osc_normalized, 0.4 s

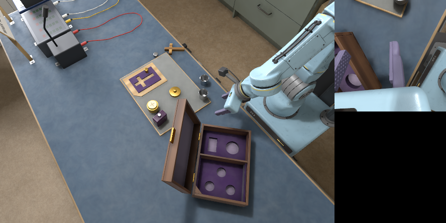R 384 -90 114, 28 -44 -85, -86 -51 -2, 64. Camera 760 185 890, -20 -41 -89, -83 56 -7

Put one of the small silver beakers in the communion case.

[-0.043, -0.463, -0.187, -0.178, -0.073, -0.108, -0.78]
